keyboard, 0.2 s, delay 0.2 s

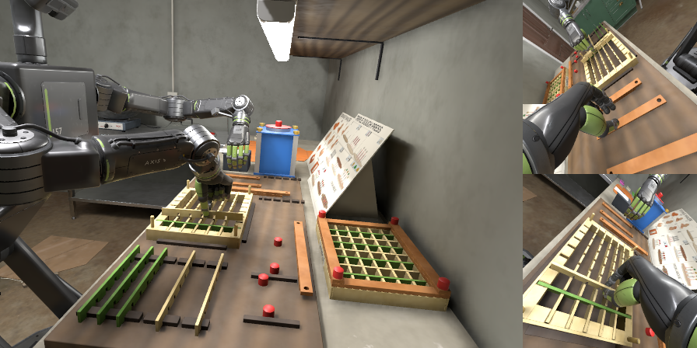R -111 324 737, -1 100 5, 18 -5 98, 0, tips 15 40 124, 17 55 125, 7 45 63, -10 43 56, -22 42 51. L -81 296 1102, 0 100 -1, 7 1 100, 17, tips 15 -31 124, 21 -63 126, 5 -63 126, -13 -63 121, -27 -66 109. Base. Camera 1232, 2 28 96, 100 -7 0

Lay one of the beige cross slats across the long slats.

R> d1 f3 s1 j1 L> x1
